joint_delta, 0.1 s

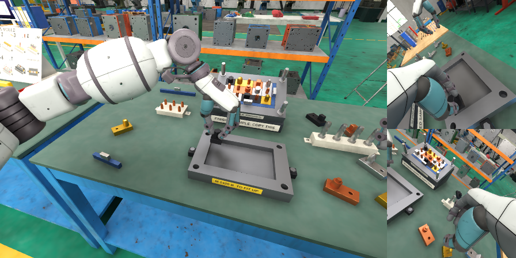R joints 114 76 -58 131 76 -80 44, 621 -303 172, 0 0 -100, 98 17 0, 34, tips 21 31 153, 34 85 154, 9 86 155. L joints 113 45 -68 104 106 -74 -37, 693 75 87, 1 0 -100, 6 100 0, 12, tips 21 -38 153, 33 -71 155, 8 -69 154. Torso joints 282. Base. Camera 260 25 424, 76 23 -61, 29 -96 0

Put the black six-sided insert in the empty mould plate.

R500500500500500500500499t500500500i500500500m500500500 L498499500497500501504488t500485496i498508497m499508496 B500500500
